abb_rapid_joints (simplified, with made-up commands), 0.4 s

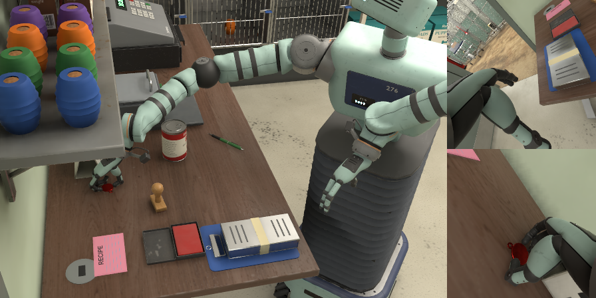R joints 58 71 -46 56 76 -53 50, 648 -572 -3, 0 0 -100, 87 -50 0, 18, tips 14 17 90, 14 59 91, 5 36 62. L joints 145 48 -121 124 -127 54 -92, 497 36 165, 0 0 -100, -97 25 0, 81, tips 13 20 98, 17 -99 98, 4 -100 99. Torso joints 130. Camera 1409 243 961, -69 -40 -60, -52 85 4
T_ROB_R: MoveAbsJ [57.9,70.7,-46.1,55.8,76.5,-53.2,49.9], v10, fine, tool0;
T_ROB_R: g_MoveTo 18.5;
T_ROB_R: Set_thumb [13.7,16.8,90.4];
T_ROB_R: Set_index [14.0,59.2,91.1];
T_ROB_R: Set_middle [5.0,36.5,62.4];
T_ROB_L: MoveAbsJ [145.5,48.4,-121.2,123.8,-127.0,53.7,-92.0], v10, fine, tool0;
T_ROB_L: g_MoveTo 80.6;
T_ROB_L: Set_thumb [12.6,20.5,97.8];
T_ROB_L: Set_index [17.4,-98.9,98.5];
T_ROB_L: Set_middle [3.5,-100.1,99.2];
Set_torso [129.8];

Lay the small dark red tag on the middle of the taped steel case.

T_ROB_R: MoveAbsJ [58.1,70.7,-46.1,55.6,76.7,-53.4,49.6], v10, fine, tool0;
T_ROB_R: g_MoveTo 2.4;
T_ROB_R: Set_thumb [13.7,22.7,89.7];
T_ROB_R: Set_index [15.0,53.7,90.5];
T_ROB_R: Set_middle [5.0,36.5,59.4];
T_ROB_L: MoveAbsJ [145.5,48.4,-121.2,123.7,-126.9,53.7,-92.1], v10, fine, tool0;
T_ROB_L: Set_thumb [12.6,21.1,97.3];
T_ROB_L: Set_index [17.5,-98.8,98.5];
T_ROB_L: Set_middle [3.5,-100.6,99.7];
